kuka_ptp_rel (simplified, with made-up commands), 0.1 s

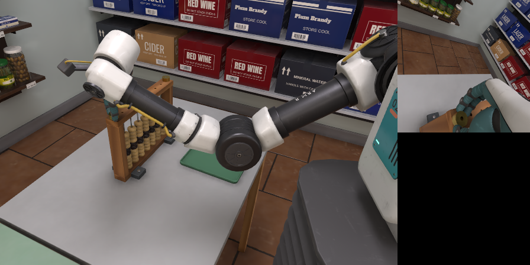R joints 50 -5 73 -38 -102 52, 601 -284 232, 0 0 -100, 44 -90 0, 19, tips 14 30 124, 23 63 125, 7 64 125, -10 43 56, -22 41 51. Torso joints 370. Base. Camera 340 381 650, 4 -82 -57, -100 -8 4

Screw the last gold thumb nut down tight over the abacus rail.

PTP_REL {A1 0.90, A2 -0.17, A3 -1.86, A4 -0.88, A5 -0.91, A6 2.81}
GRIP(17.6)
SET_thumb({thumb_x -1.0, thumb_y -5.0, thumb_z 1.0})
SET_index({index_x 0.0, index_y 3.2, index_z 1.2})
SET_middle({middle_x -0.2, middle_y 3.1, middle_z 1.1})
